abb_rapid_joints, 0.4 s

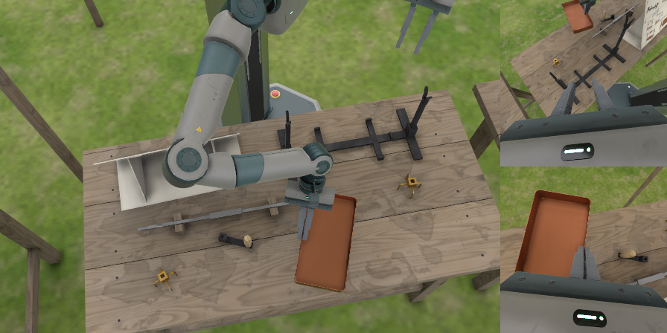R joints 60 80 -84 124 -134 90 -59, 449 -571 124, 15 -48 -86, -95 -32 2, 3. L joints 89 44 -84 129 -85 55 1, 471 19 327, 2 -63 -78, -99 -9 5, 42. Torso joints 788. Base. Camera 613 -997 1492, -27 35 -90, 86 51 -5
T_ROB_R: MoveAbsJ [60.4,80.0,-84.2,124.2,-134.0,89.6,-58.6], vmax, fine, tool0;
T_ROB_R: g_MoveTo 2.7;
T_ROB_L: MoveAbsJ [89.3,44.1,-84.4,129.1,-84.8,55.3,0.8], vmax, fine, tool0;
T_ROB_L: g_MoveTo 42.5;
Set_torso [788.5];
Set_base [0.0,0.0,0.0];

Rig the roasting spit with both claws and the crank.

T_ROB_R: MoveAbsJ [65.2,78.6,-88.2,132.4,-140.7,78.2,-84.3], vmax, fine, tool0;
T_ROB_R: g_MoveTo 0.5;
T_ROB_L: MoveAbsJ [89.4,44.1,-84.3,129.1,-84.8,55.4,0.9], vmax, fine, tool0;
Set_torso [787.6];
